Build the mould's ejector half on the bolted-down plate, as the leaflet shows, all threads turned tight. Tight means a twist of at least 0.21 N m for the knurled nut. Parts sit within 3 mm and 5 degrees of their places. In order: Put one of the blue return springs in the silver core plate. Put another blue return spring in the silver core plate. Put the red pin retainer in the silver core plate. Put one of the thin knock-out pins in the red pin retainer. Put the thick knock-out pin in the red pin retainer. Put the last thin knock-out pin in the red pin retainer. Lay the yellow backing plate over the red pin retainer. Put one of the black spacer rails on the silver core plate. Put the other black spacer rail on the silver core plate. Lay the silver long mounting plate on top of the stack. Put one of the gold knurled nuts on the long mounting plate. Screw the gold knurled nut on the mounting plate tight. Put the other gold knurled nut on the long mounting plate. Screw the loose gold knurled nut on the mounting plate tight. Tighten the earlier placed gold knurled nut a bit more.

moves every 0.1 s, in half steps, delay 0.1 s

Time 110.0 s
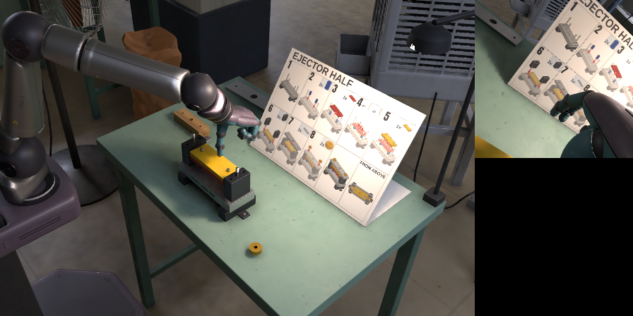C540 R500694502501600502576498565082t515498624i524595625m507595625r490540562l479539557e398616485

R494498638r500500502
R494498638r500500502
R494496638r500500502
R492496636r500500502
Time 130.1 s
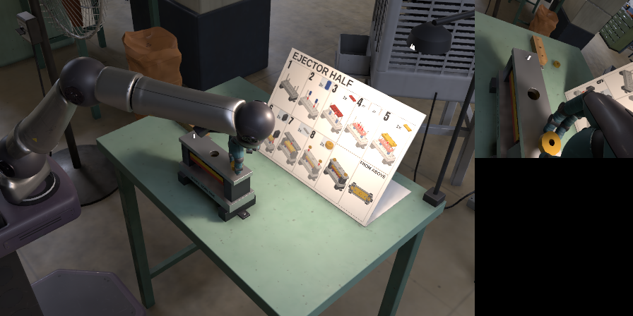C540 R501693478495600501493498600021t515527624i524563625m506564625r490543556l478542550e425634473

R498500500500530500500
R496498499500562500500i498491497
R496498499498594500500e424434535
R496498499498616500500t503519494
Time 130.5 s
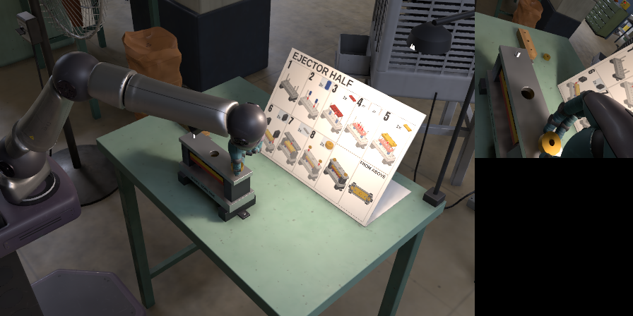C540 R501693478495600502513499599021t514527624i524563625m506564625r490543556l478542550e422632473

R496498499498626500500
R496498499500628498500t503522493i498490497m500491496
R496498499500620498500t504524491i498488496m499489495
R496498501500606498500t504527490i498487495m499488495
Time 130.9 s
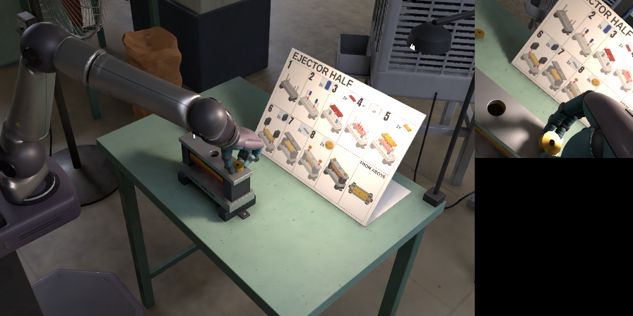C540 R501693478497600504574500567021t514527624i523563625m506564625r490543556l478542550e407620482

R496498501499572498500
hold
hold
hold
